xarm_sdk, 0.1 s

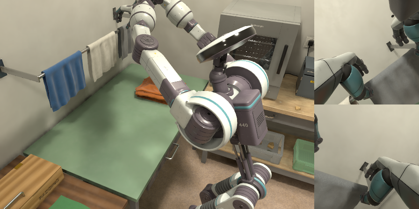R 1007 -507 1368, 42 -4 -91, 90 -7 42, 54, tips 21 21 153, 30 95 155, 6 95 155. L 960 -300 1365, 42 2 -91, -90 -5 -42, 52, tips 21 -22 154, 30 -95 155, 6 -95 154. Base. Camera -285 977 1938, 49 -66 -57, -80 -61 1
right.set_servo_cartesian([1006.7, -507.3, 1368.3, 155.0, 0.4, 85.3])
right.set_gripper_position(384)
right.move_thumb(21.3, 21.3, 153.0)
right.move_index(30.0, 95.4, 154.7)
right.move_middle(5.7, 95.3, 154.5)
left.set_servo_cartesian([959.6, -300.4, 1364.7, -154.9, -0.1, -86.7])
left.set_gripper_position(373)
left.move_thumb(21.4, -22.3, 153.5)
left.move_index(29.9, -94.7, 154.8)
left.move_middle(5.7, -95.3, 154.4)
base.move(0.0, 0.0, 0.0)

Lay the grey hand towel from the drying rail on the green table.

right.set_servo_cartesian([1012.1, -508.0, 1353.8, 155.1, 0.4, 85.3])
right.set_gripper_position(320)
right.move_thumb(21.7, 25.4, 152.5)
right.move_index(30.1, 92.1, 154.2)
right.move_middle(5.7, 94.0, 154.0)
left.set_servo_cartesian([967.5, -299.2, 1349.5, -154.9, -0.1, -86.7])
left.set_gripper_position(315)
left.move_thumb(21.4, -27.5, 153.0)
left.move_index(29.9, -91.9, 154.8)
left.move_middle(5.7, -93.9, 154.4)
base.move(-0.1, 0.0, 0.0)
